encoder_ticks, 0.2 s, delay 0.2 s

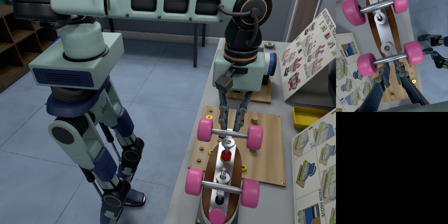R joints -107 -69 -97 91 -69 82 -70, 506 -253 255, 1 0 -100, -100 9 0, 15. Torso joints 438. Base. Camera 462 -741 684, -17 76 -63, 98 18 -4
835,1258,940,3087,1258,2985,1254,15,438,0,0,2048

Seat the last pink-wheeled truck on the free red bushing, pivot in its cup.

827,1265,892,3097,1264,2936,1253,0,438,0,0,2048
